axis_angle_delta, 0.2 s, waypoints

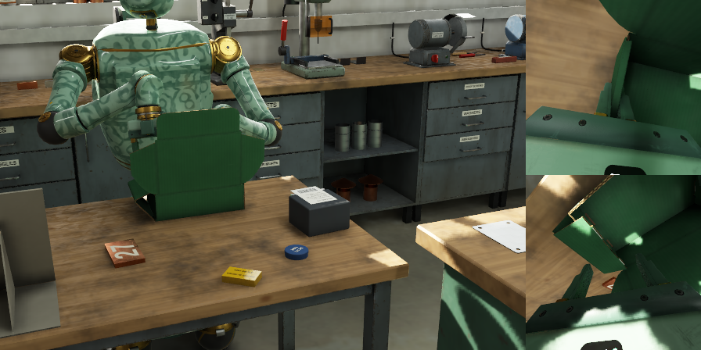R 529 -99 137, 33 -2 -95, 36 93 10, 75. L 551 125 36, 44 -1 -90, -3 -100 -1, 9. Base. Camera 2154 -380 644, -89 33 -32, 35 94 -2

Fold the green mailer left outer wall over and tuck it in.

right position: -0.9 0.8 -0.1; rotation: 0.27 0.29 -0.92 23.9
left position: 0.0 0.0 -0.1; rotation: 0.93 0.22 0.31 0.6; gripper: 0.7
base: 0.0 0.0 0.0
